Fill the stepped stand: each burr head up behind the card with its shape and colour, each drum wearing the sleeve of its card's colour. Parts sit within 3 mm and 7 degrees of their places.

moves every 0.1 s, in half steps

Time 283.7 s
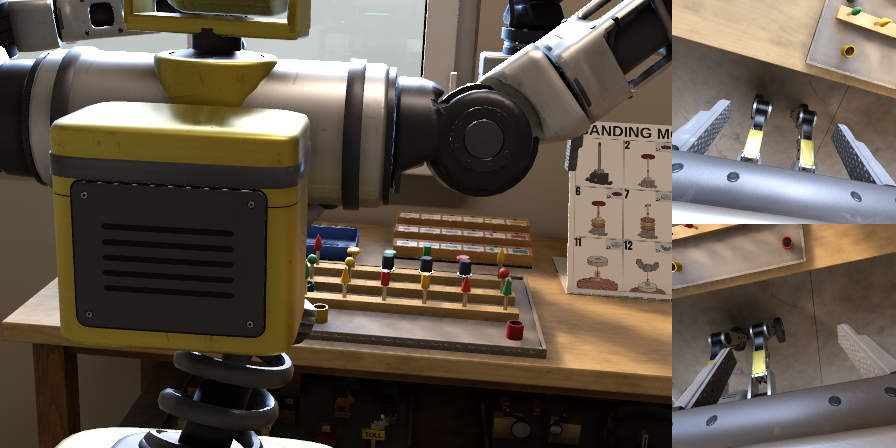C517 R561559508500600500600500493110e594493445 L470570525500600500600500493110e400524510

hold
R500494500 L500494500
R500482500e500482500 L500482500e500482500
R500464500e500464500 L500464500e500464500
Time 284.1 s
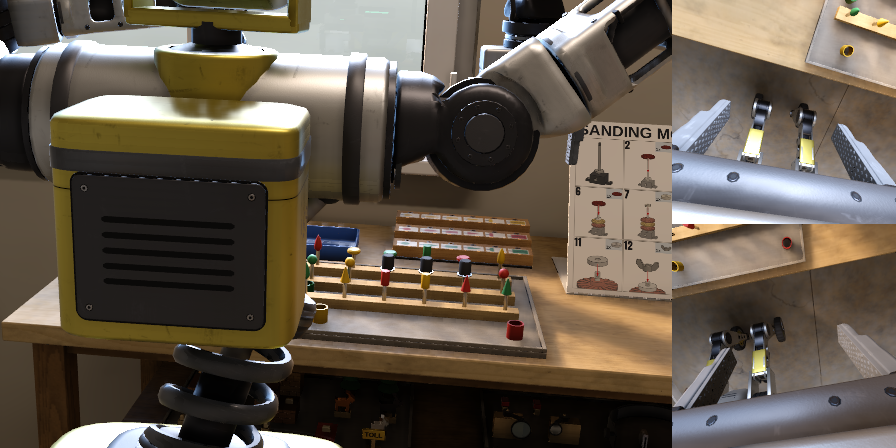C517 R561555508500600500600500493110e594491444 L470567526500600500600500493110e400523510

R500454500e500456500 L500454500e500454500
R500450500e498456498 L500450500e502454500
R500454500e500458498 L500456500e502458500
R500460500e500460500 L500460500e500460500
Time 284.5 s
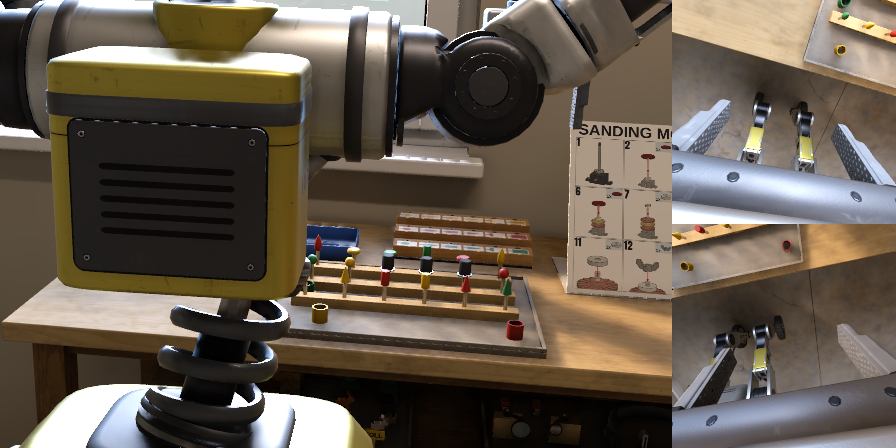C517 R561546508500600500600500493110e594482444 L470558526500600500600500493110e400513510

R500468500e502462502 L500466500e500464500
R500482500e502470504 L500480500e498474500
hold
R500500500
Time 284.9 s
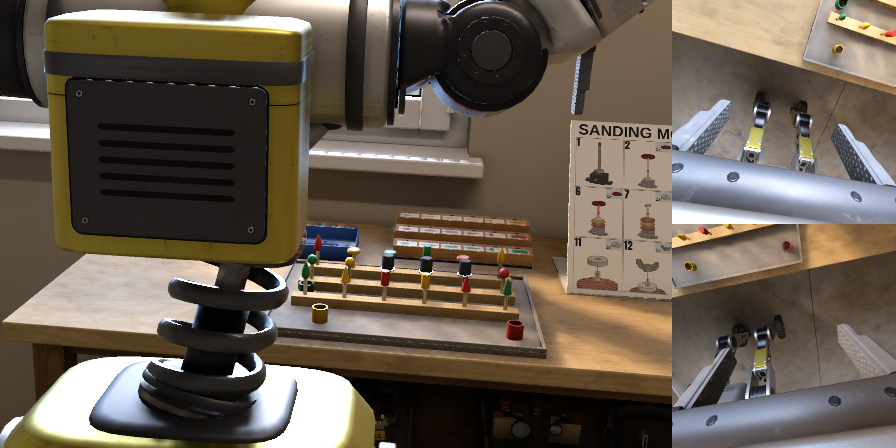C517 R561542508500600500600500493110e594475445 L470553525500600500600500493110e400507510

hold
hold
hold
B500500502
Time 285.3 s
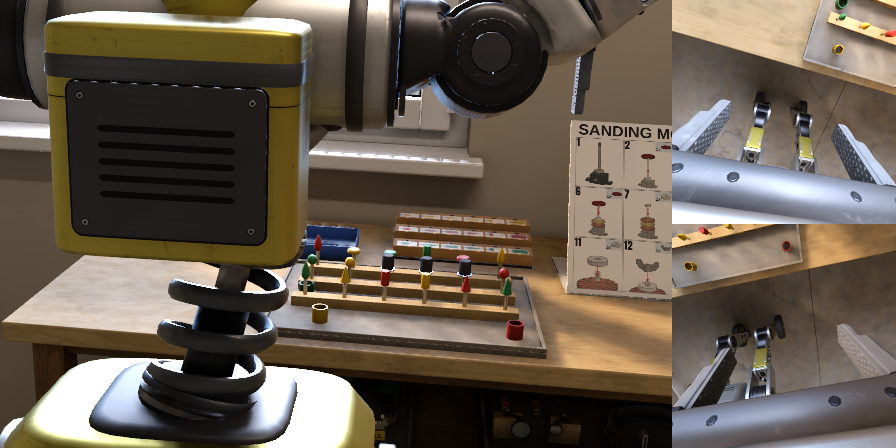C517 R561542508500600500600500493110e594476445 L470553525500600500600500493110e400507510

B501500505
B501500511
B502500517
B503500523
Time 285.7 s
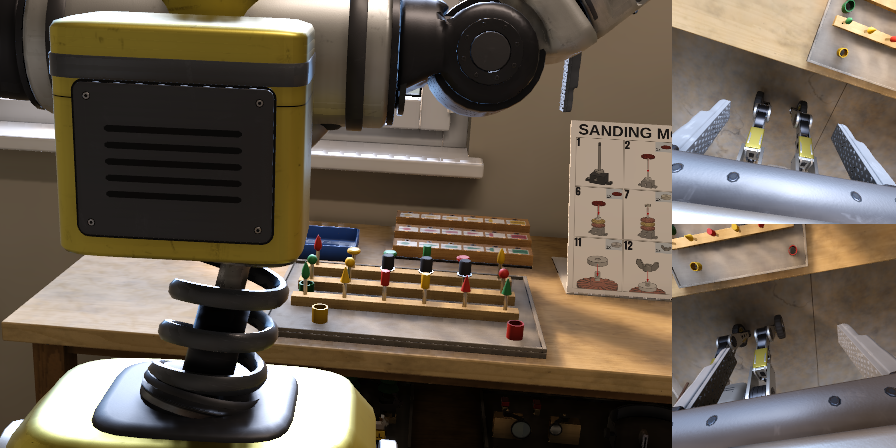C517 R557541512500600500600500497110e593476449 L466553526500600500600500497110e397507508

B504500528
R498500502 B504500533
L498500500 B504500538
B505500543
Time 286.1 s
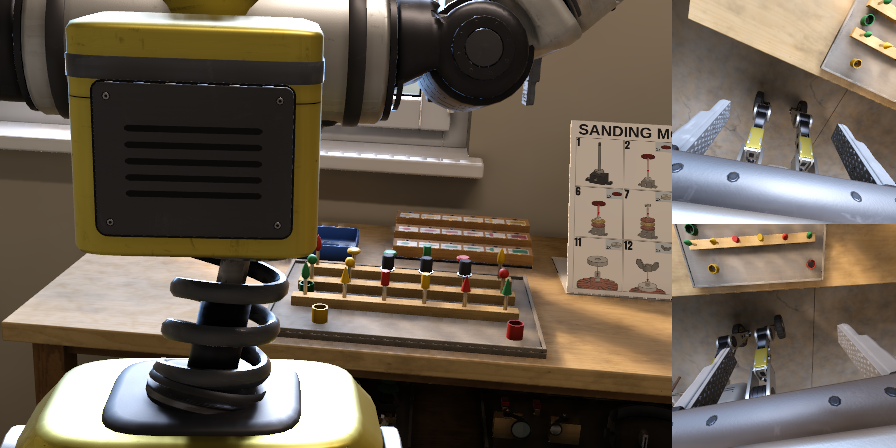C517 R548542521500600500600500508110e590476462 L455553526500600500600500508110e389507502

B506500547
B507501552
B507501557
B507500561
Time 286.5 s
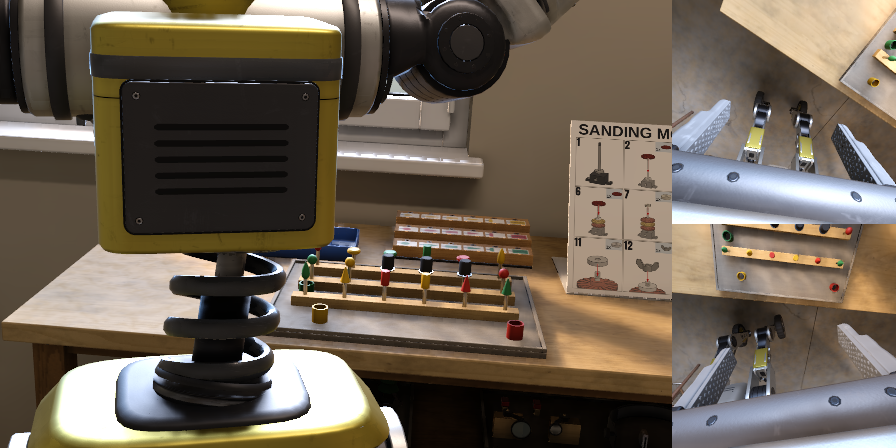C517 R531542534500600500597500524110e583476482 L438553523500600500597500524110e378507489

B508500564
R500500500 B509501568
L498500500 B509501571
B509501574
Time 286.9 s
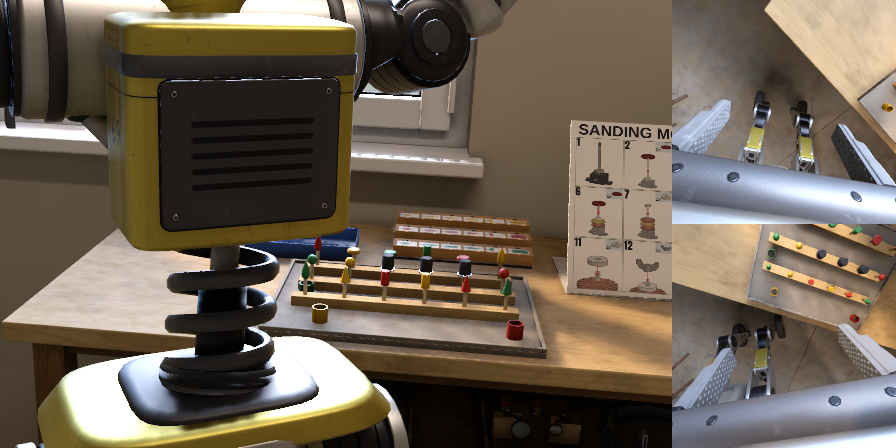C517 R506542547500600500590500544110e569475506 L418553516500600500590500544110e367507471

B509500577
R500500500 B509500579
B510501581
B510501582
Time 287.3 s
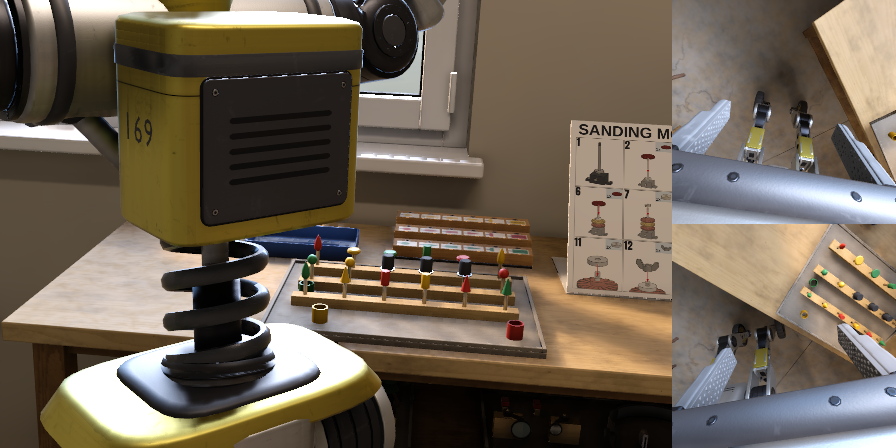C517 R476542554500600500576500565110e547475529 L398553503500600500576500565110e359507447

B510501583
B510501584
B511501585
B511501585
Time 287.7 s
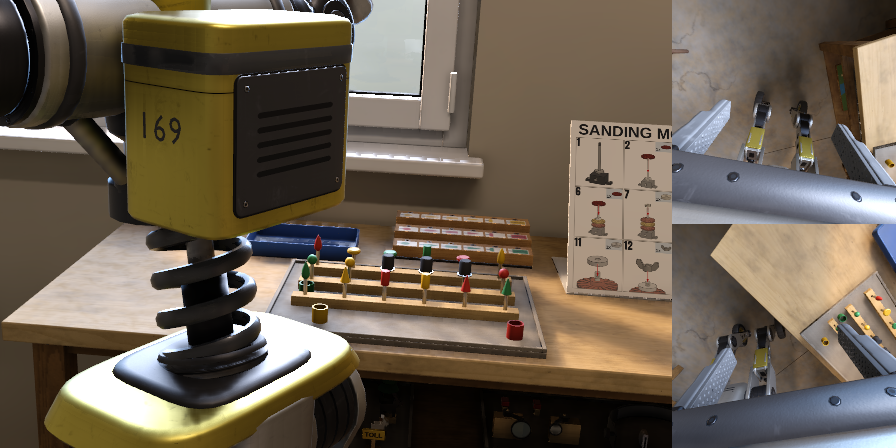C517 R442542553500600500557500582110e517475547 L380553484500600500557500582110e357507420

B510501585
B510501584
B510500583
B510500582
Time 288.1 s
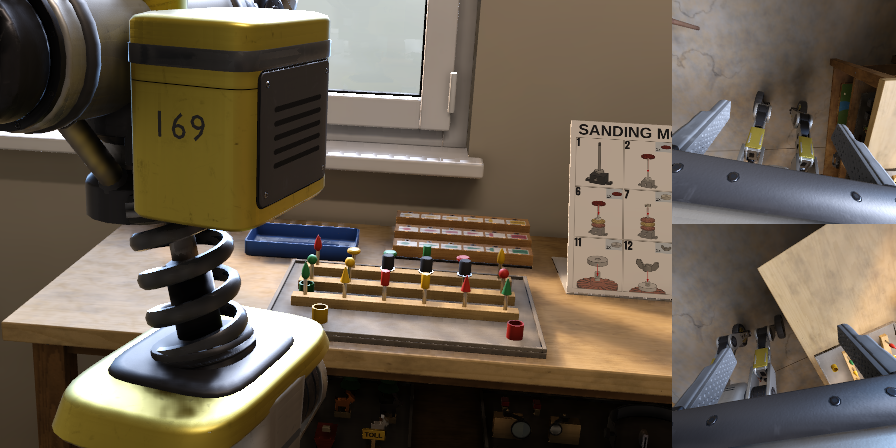C517 R410542544500600500534500594110e484475558 L368553462500600500534500594110e362507393

B510501580
B510501578
B509501575
B509500572
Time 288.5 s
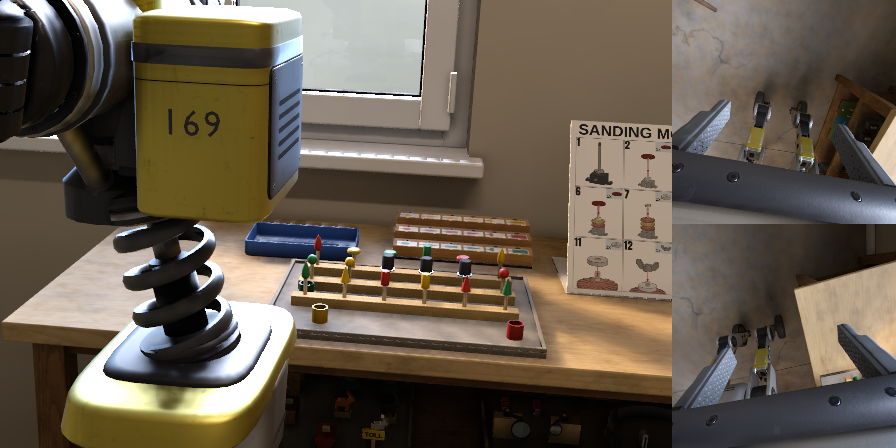C517 R384542529500600500511500599110e452475559 L362553439500600500511500599110e373507370

B508500569
B508501567
B508501563
B507500558
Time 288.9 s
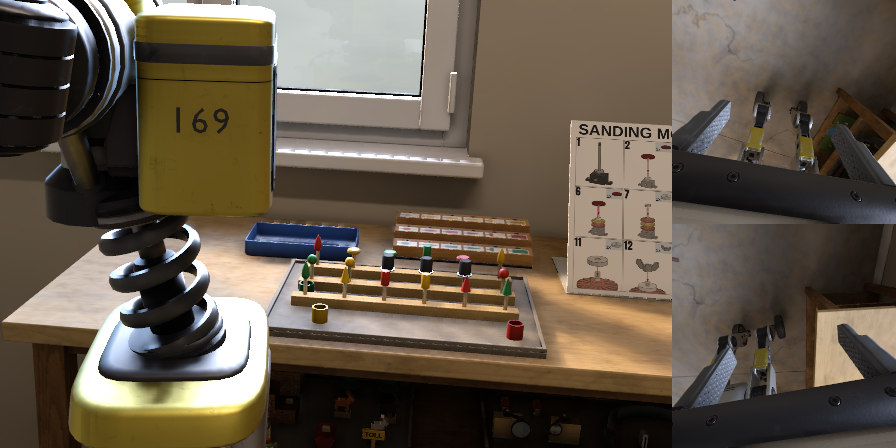C517 R365541511500600500491500600110e425475555 L362553419500600500491500600110e386507354

R500500502 L500500502 B506500554
B506500550
B506500545
R500500500 B505500540
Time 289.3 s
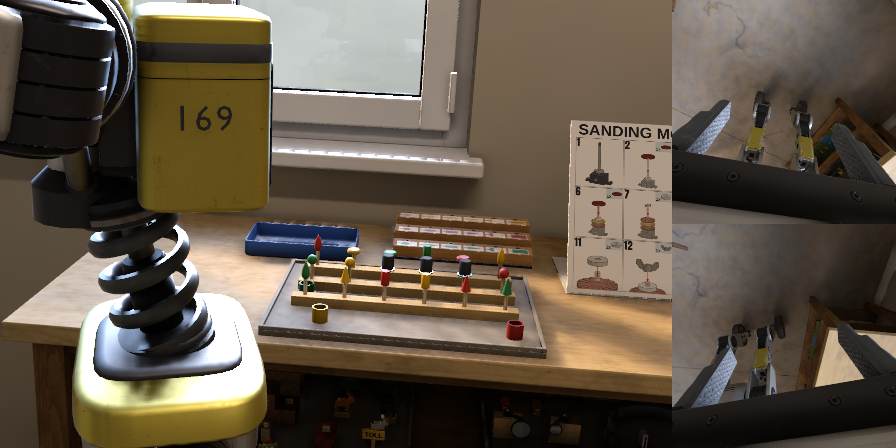C517 R354542497500600500477500597110e406475548 L364553404500600500477500597110e398507343

B504501536
B504500531
B503500525
B502500519
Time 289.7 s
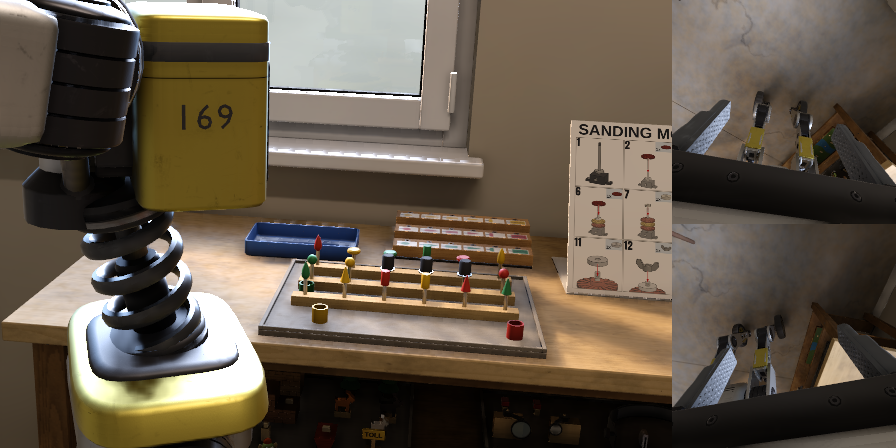C517 R348541487500600500469500595110e394475542 L366553396500600500469500595110e407507337

R500500502 L500500502 B502500513
R502500502 L500500502 B501500508
hold
hold
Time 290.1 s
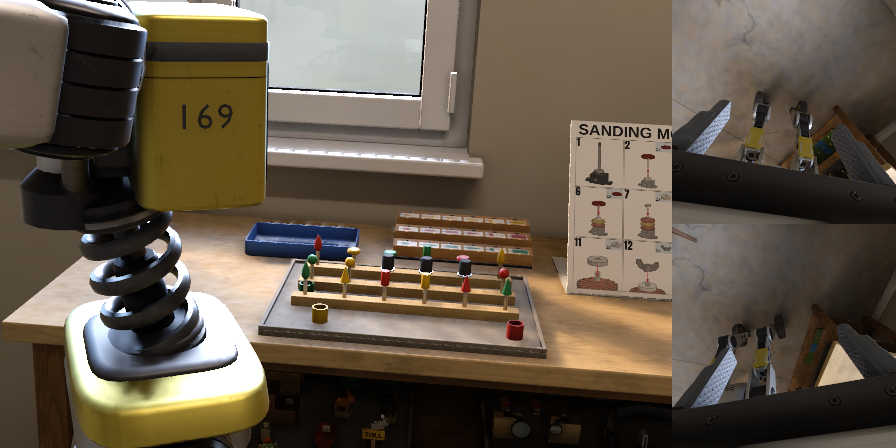C517 R347542485500600500466500594110e391476540 L367553394500600500466500594110e409507336

hold
hold
hold
B498500499
B491500495
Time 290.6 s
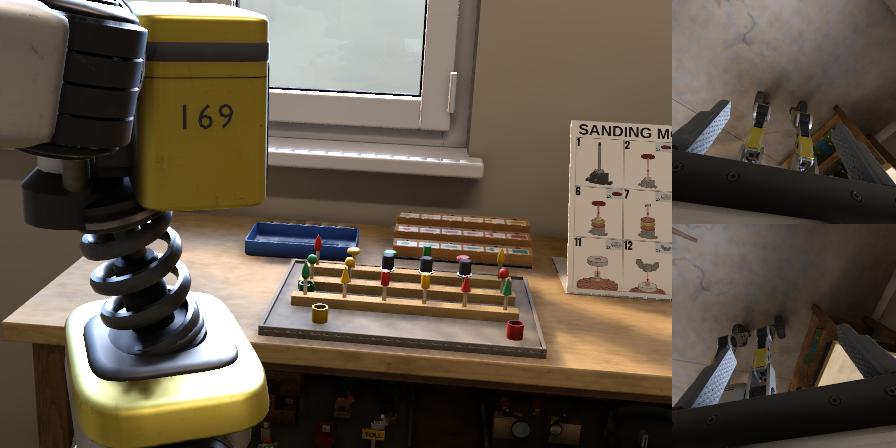C517 R347542485500600500466500594110e392476541 L367553394500600500466500594110e409507336

B483500490
B474500484
B465501479
B458501475
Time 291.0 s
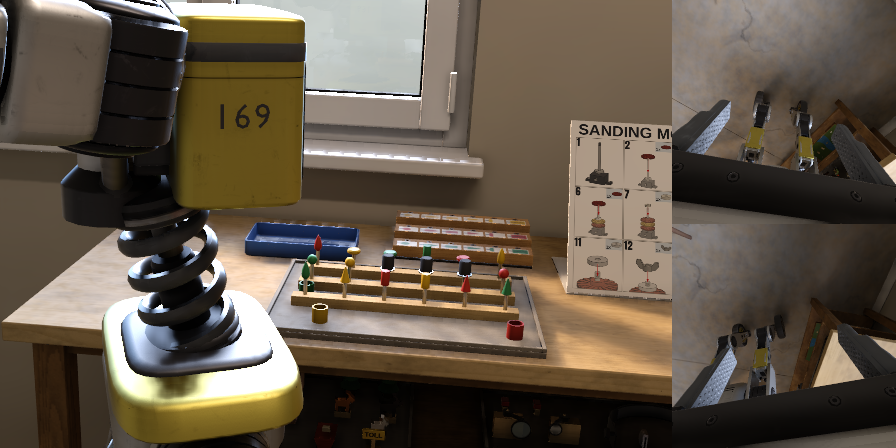C517 R359542493500600500471500596110e407476547 L375553402500600500471500596110e414507342

R504498502 B452501472
B446501468
L500500502 B441502465
B437503462
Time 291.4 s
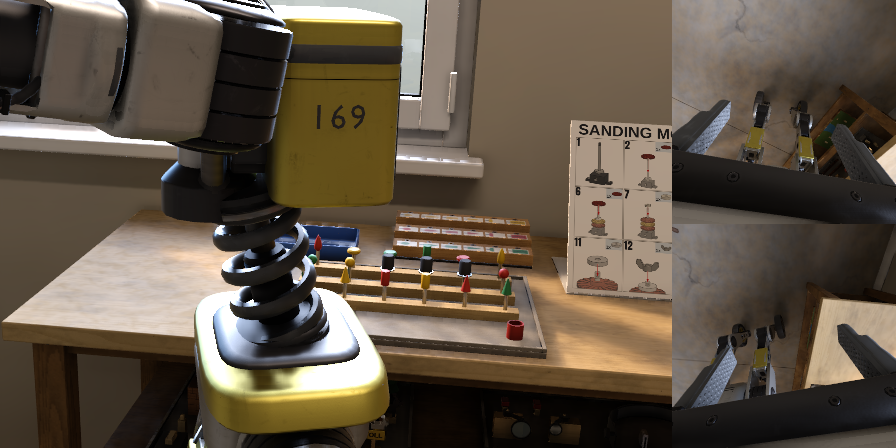C517 R387542509500600500480500598110e439476558 L394553417500600500480500598110e427507353

B433503460
R500500500 B431502459
B431502459
B432503459
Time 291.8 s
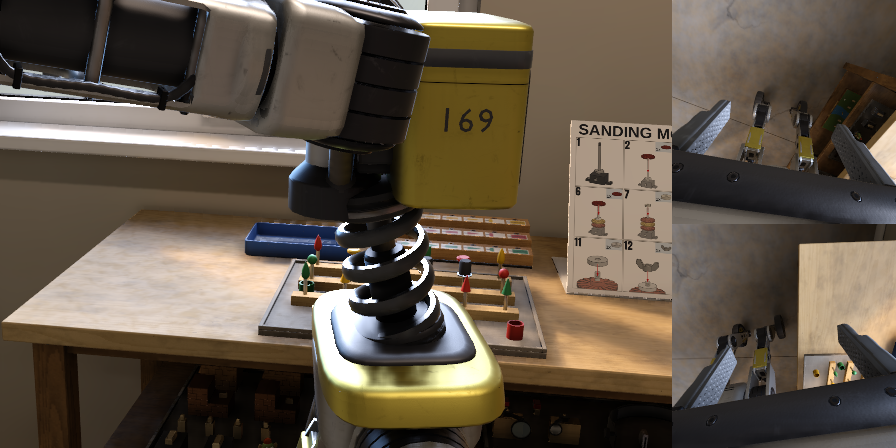C517 R420542524500600500491500600110e482476568 L417553431500600500491500600110e445507366

B433503460
B435503461
B438502463
B442502466
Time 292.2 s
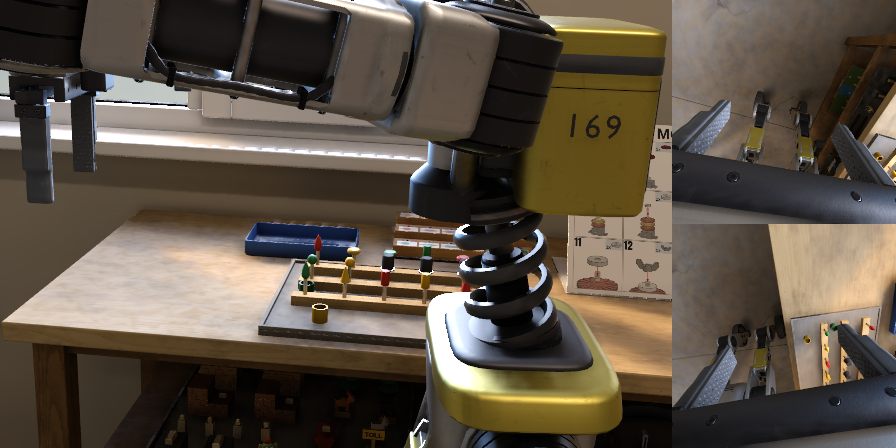C517 R463542537500600500504500600110e525476571 L447553445500600500504500600110e463507376

B448501469
B455501472
B462501477
B469501482
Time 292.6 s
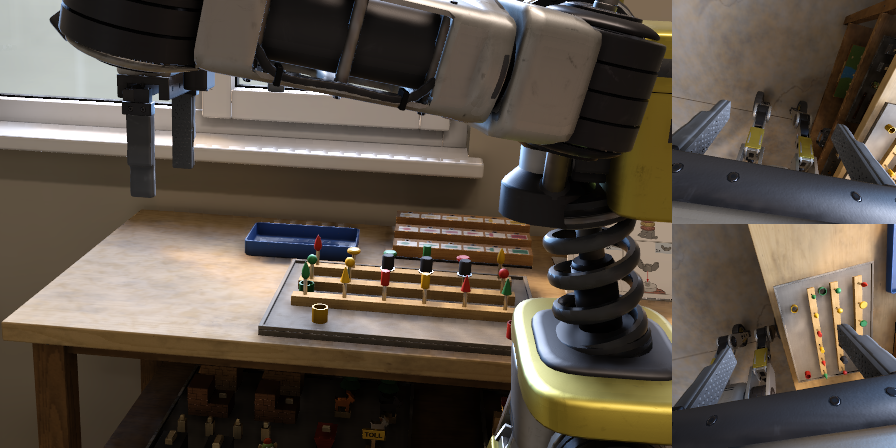C517 R490542542500600500513500599110e555476571 L467553452500600500513500599110e477507381

R498500498 L498500498 B477500486
B485500491
R496502500
hold
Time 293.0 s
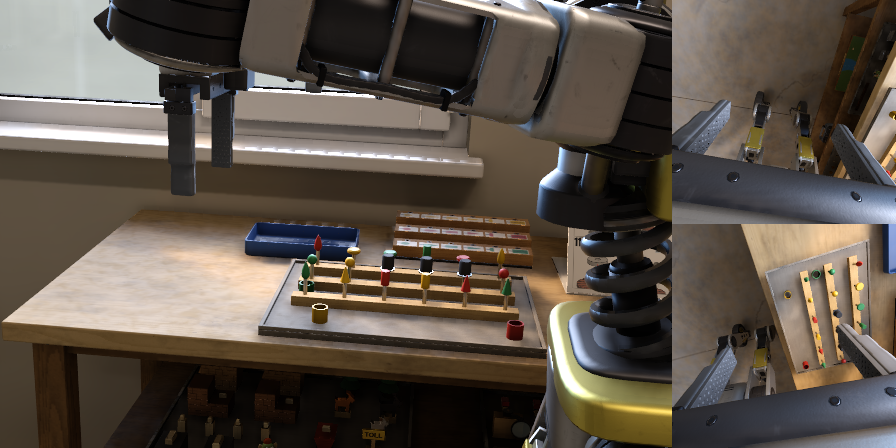C517 R500542543500600500516500599110e566476570 L474553454500600500516500599110e482507383

hold
hold
hold
hold
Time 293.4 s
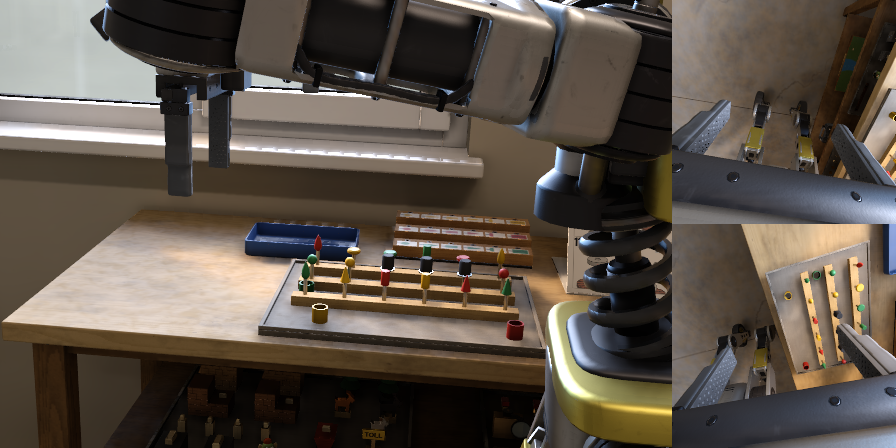C517 R499542543500600500516500599110e565476570 L473553454500600500516500599110e482507383

hold
hold
R500500502
R501500508500504502500
R502500520500508502500
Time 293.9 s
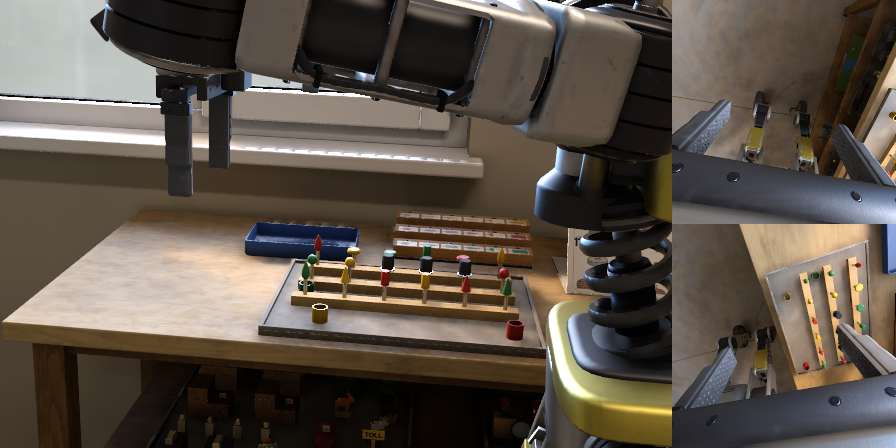C517 R499542544499600500518500598110e566476570 L473553454500600500516500599110e482507383

R502500530500510504500e518506505
R503502540502514506500e525506506
R508504546502518506500e529512510
R510506553500522506500e533518511
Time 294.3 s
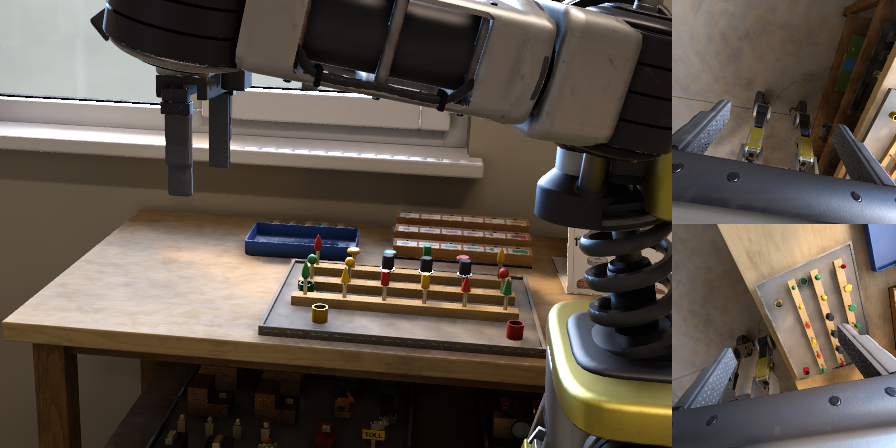C517 R501542553495600501529500596110e571478572 L473553454500600500516500599110e482507383

R513510559500524506500e537522511
R515514563500524506500e537526513
R517520565498524506500e537532515
R519528563498526506500e535536515
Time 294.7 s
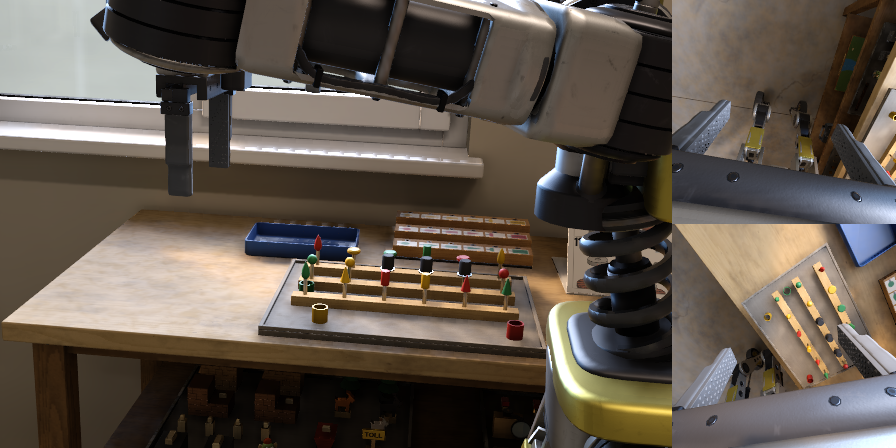C517 R504546567491600501546503589110e579484575 L473553454500600500516500599110e482507383

R521536561498526506500e535542515
R520542555496526504500e531548516
R518548547496524502500e525552516
R515554539496520502500e517552515
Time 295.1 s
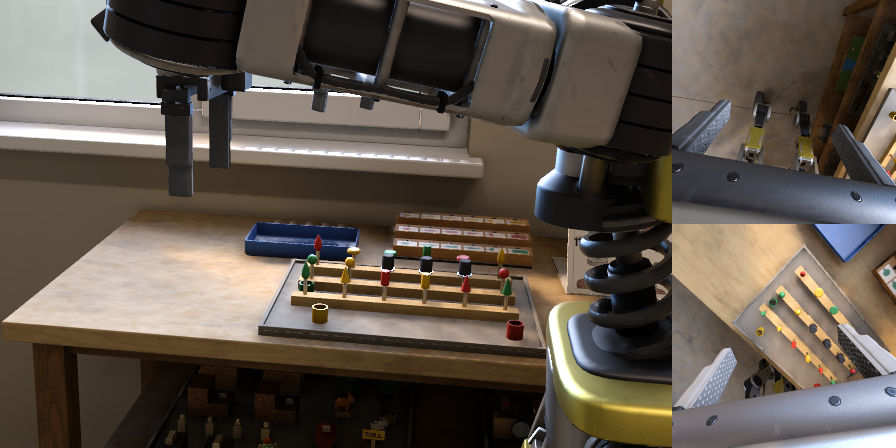C517 R508556578488599500562507578110e586495579 L473553454500600500516500599110e482507383

R510558531496518500500e511554515
R506562524496516500500e503560516
R499564514496512498500e497558514
R494564506498508498500e489550511
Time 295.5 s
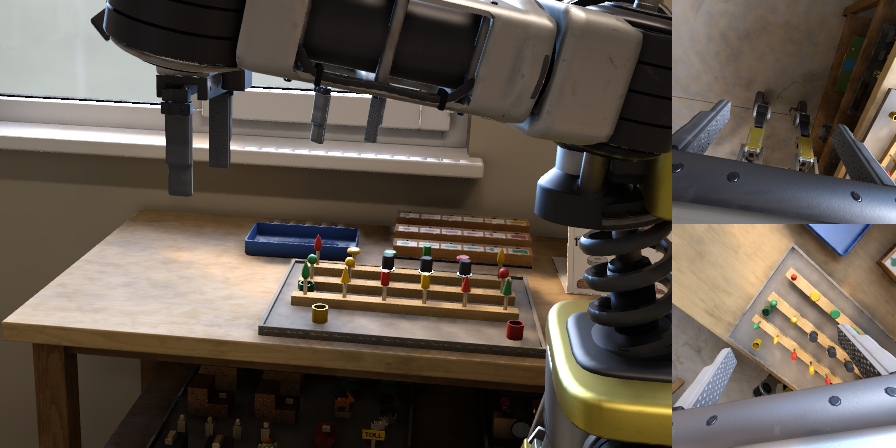C517 R509568583487599498569510571110e588507582 L473553454500600500516500599110e482507383

R490560501498506496500e481544510
R486554495500504496500e479546512
R483552493e477540510
R479544492504498498500e472528506
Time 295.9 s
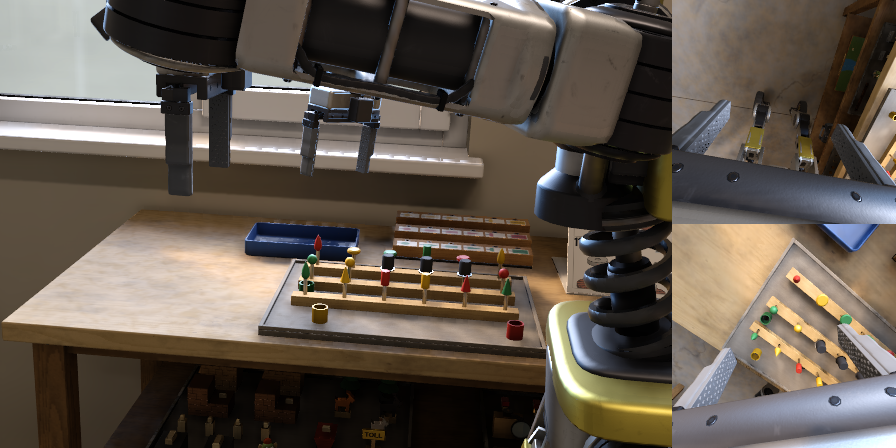C517 R505581582490599498572509569110e583517584 L473553454500600500516500599110e482507383

R481540489506498496500e470524504
R479534490506498498500
R481528491506496498500
R483522493506496498500
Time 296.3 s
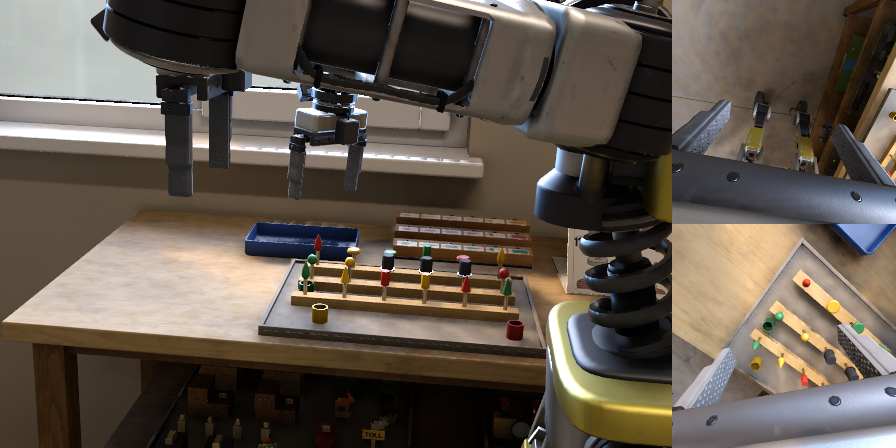C517 R501588580492600503570504571110e577522585 L473553454500600500516500599110e482507383

R484516495506496500500e480510502
R486512497506498500500e482500501 Le502498500
R490508497504498500500e484498503
R492504499504498500500e490502501
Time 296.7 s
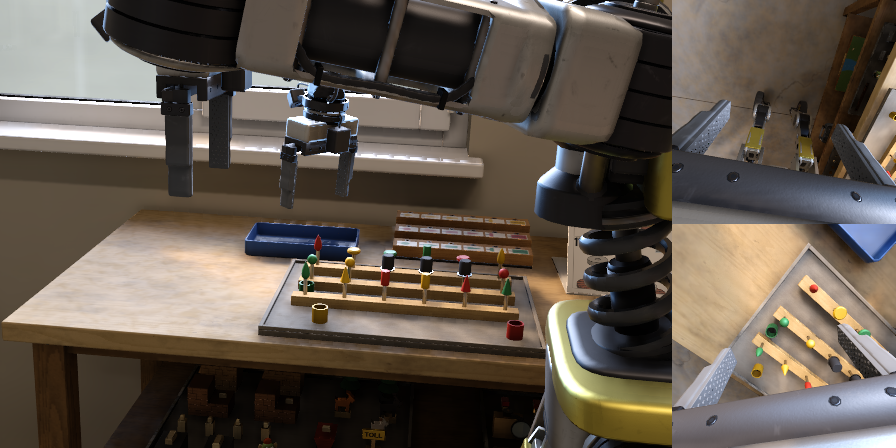C517 R498591579493600506569501573110e573523585 L473553454500600500516500599110e482507383

R496504498e494502502
Re498500500
R500500500
hold
hold
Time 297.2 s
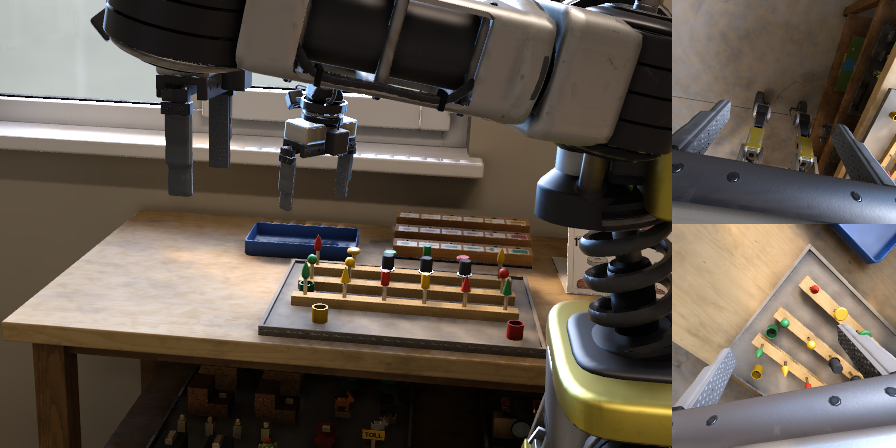C517 R498591579493600507568500573110e572523585 L473553454500600500516500599110e482507383

R500508500500500500460
R500518500500500500460
R500534500500500500460
R500546500500500500460
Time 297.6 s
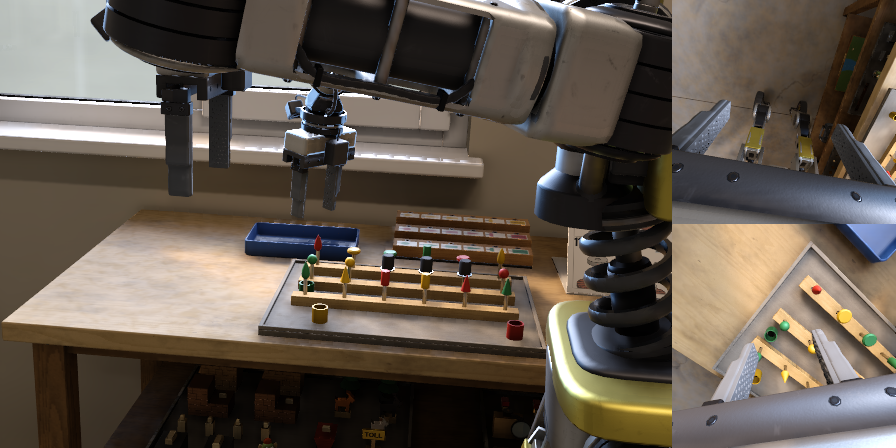C517 R498595579493600507568500573059e571524585 L473553454500600500516500599110e482507383

R500552500500500500468
R500552500
R500546500
R500536500
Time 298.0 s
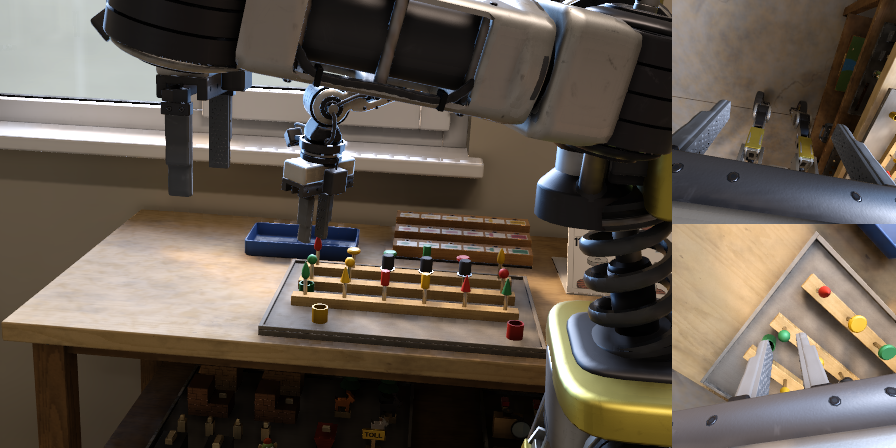C517 R498607579493600507568500573027e569526585 L473553454500600500516500599110e482507383

R500522500
R500512500
R500506500
hold
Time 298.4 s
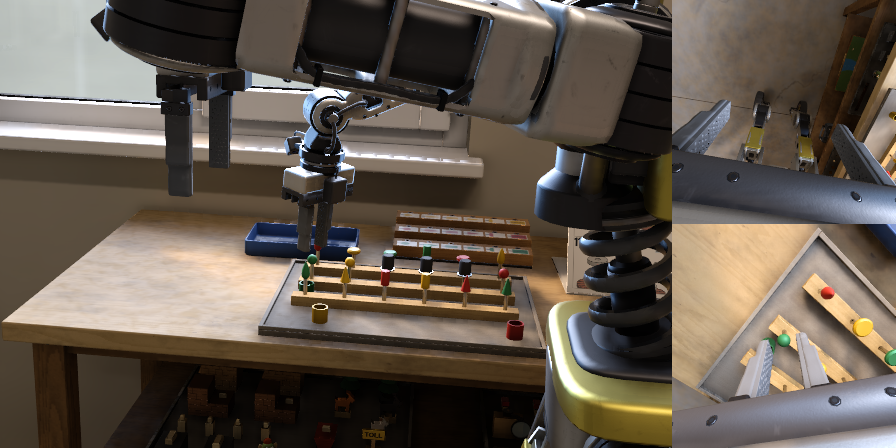C517 R498610579493600507569500573027e568527585 L473553454500600500516500599110e482507383

hold
R500510498
R500522498
R500528498
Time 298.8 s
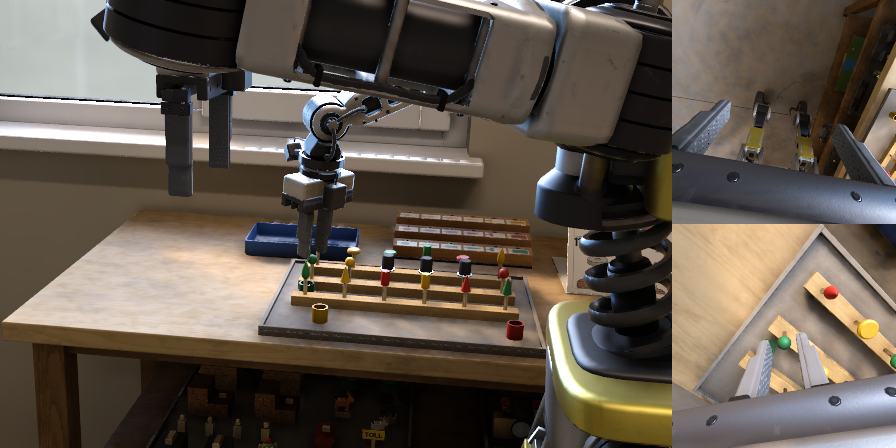C517 R498613579493600507568500573027e567528585 L473553454500600500516500599110e482507383

R498526500
R498520500
R500512500
hold
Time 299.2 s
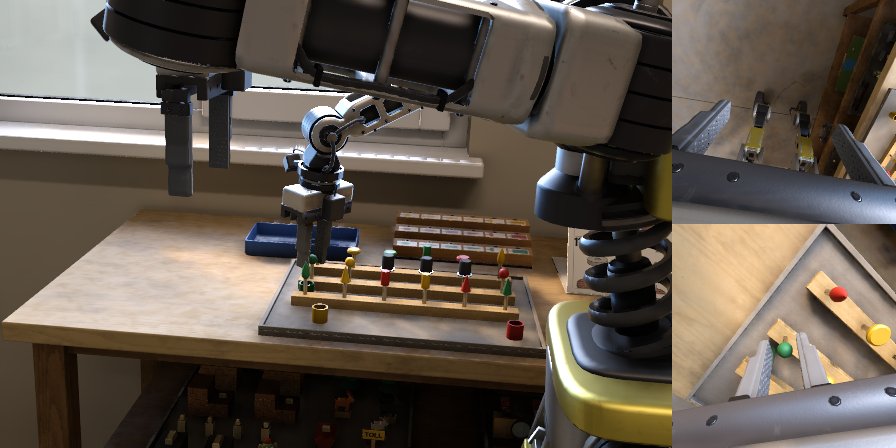C517 R498617579493600507568500573027e565530584 L473553454500600500516500599110e482507383

hold
R500500500500500500481
hold
hold
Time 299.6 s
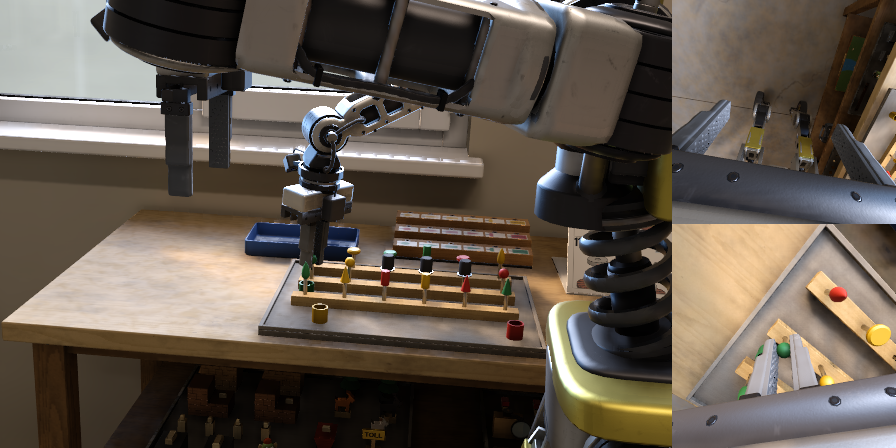C517 R498617579493600507568500573014e565530584 L473553454500600500516500599110e482507383

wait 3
R500492500
R500480500
R500462502
R502448506500502500500
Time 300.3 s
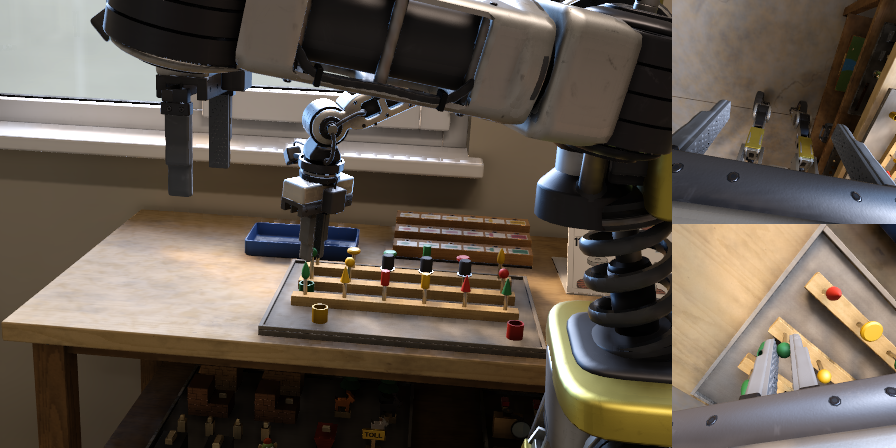C517 R498614579493600507568500573014e567528585 L473553454500600500516500599110e482507383

R518448521500506500500
R531454540498512500500
R547470563500518500500
R556482576500522500500
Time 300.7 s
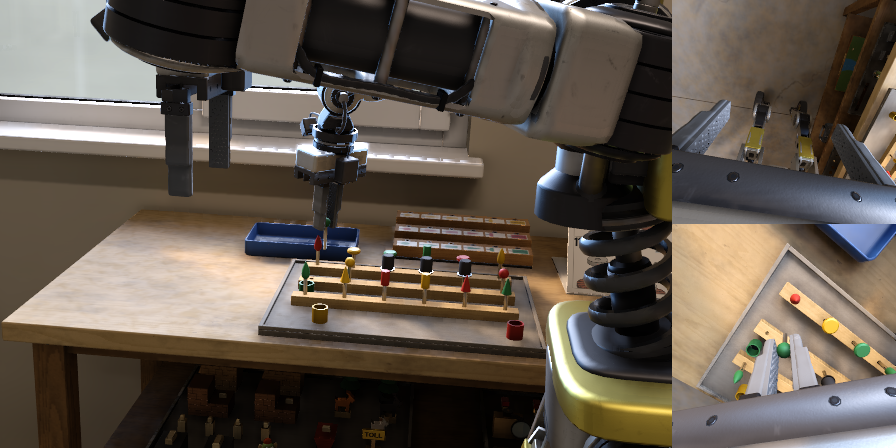C517 R502603585493600507573500568014e576523585 L473553454500600500516500599110e482507383

R563492581500524500500
R565498583500528500500
R565502585500530500500e536488495
R565502583500528500500e532492496
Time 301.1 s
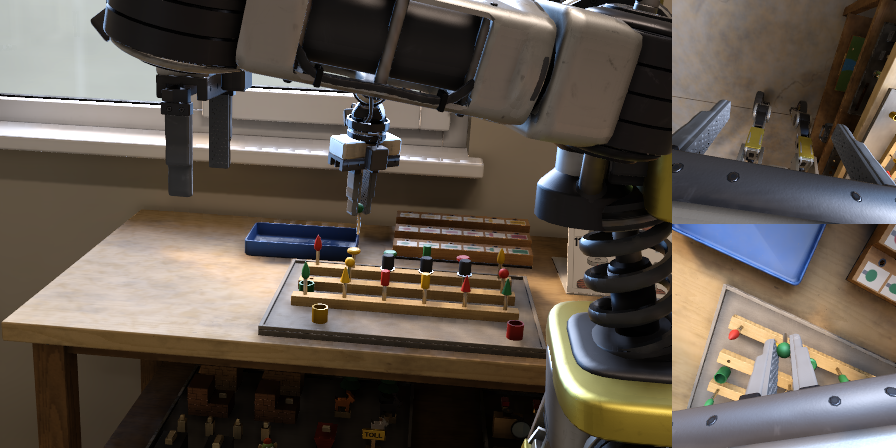C517 R518602605495600508587500550014e585519584 L473553454500600500516500599110e482507383

R563500583500528500500e524494496
R563500581502526500500e516494497
R558504576502522498500e508500499
R551510568500520498500
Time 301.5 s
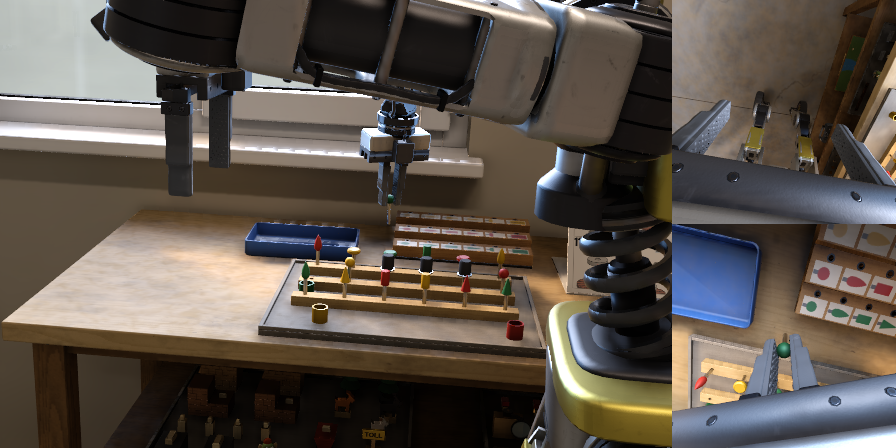C517 R532602623497600509595500532014e589518583 L473553454500600500516500599110e482507383

R543516559500514500500
R536522547502510500500
R525524532502506500500
R516528519
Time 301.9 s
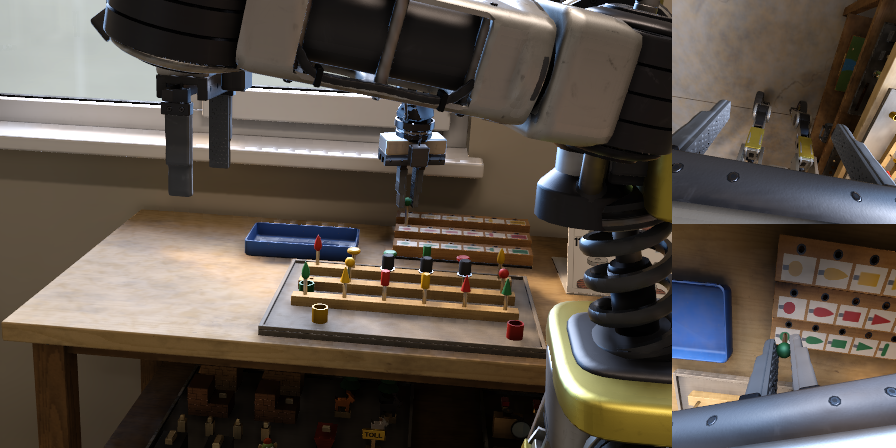C517 R540606634498600510597500524014e587519583 L473553454500600500516500599110e482507383

R507522508
R502514502
R500506500
hold
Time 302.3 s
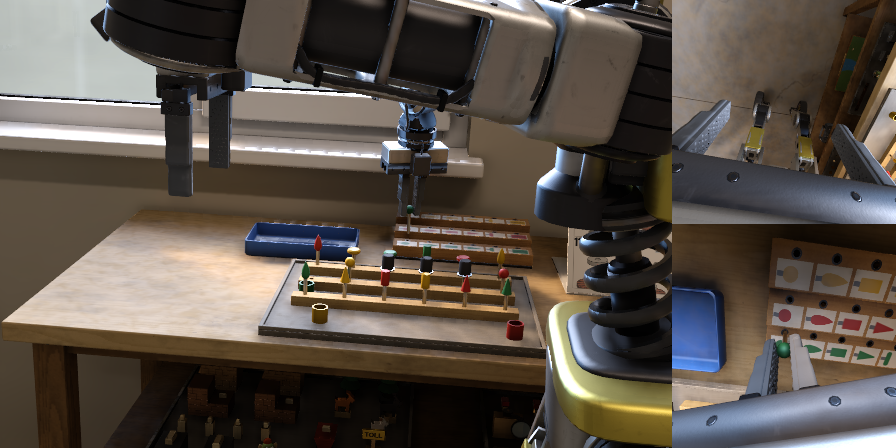C517 R540610635498599510597500524014e585520584 L473553454500600500516500599110e482507383

hold
R500502498
R500506498
R500508498
R498510498
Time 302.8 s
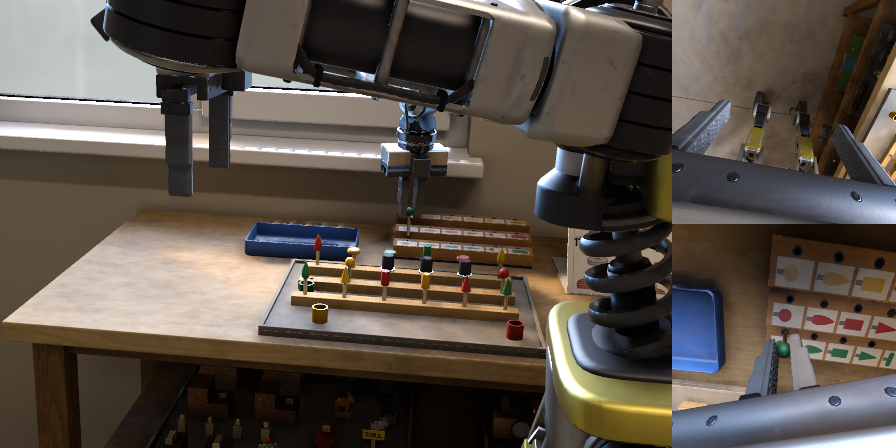C517 R540611634498599510597500524014e585520584 L473553454500600500516500599110e482507383

R498512498
R500512500
R500510500
R500510500
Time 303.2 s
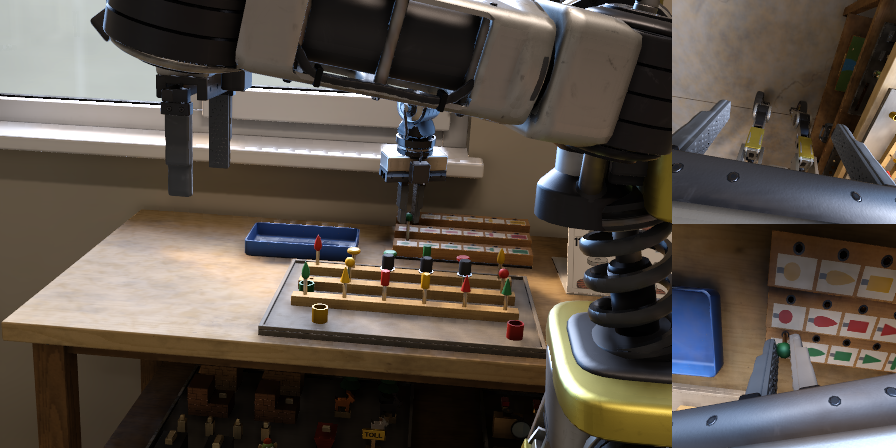C517 R540614634498599510597500524014e583521584 L473553454500600500516500599110e482507383

R500510500
R500512500
R500512500
R500510500
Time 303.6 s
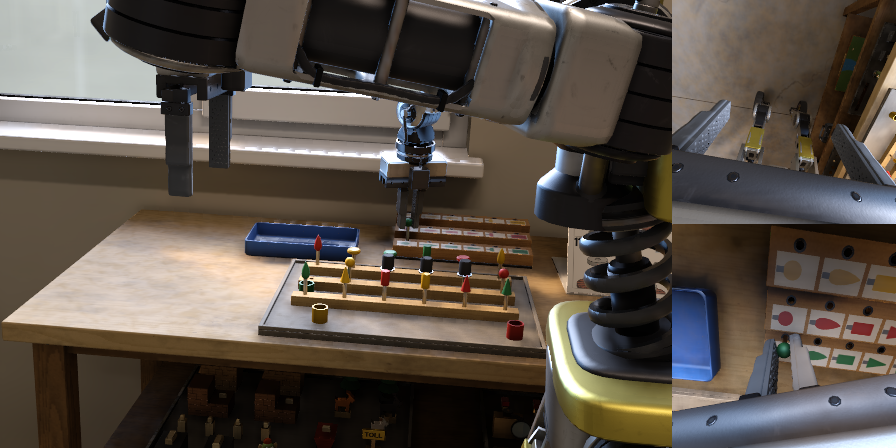C517 R540616634498599510597500524014e582522584 L473553454500600500516500599110e482507383

R500510500
hold
R500502500
hold
hold
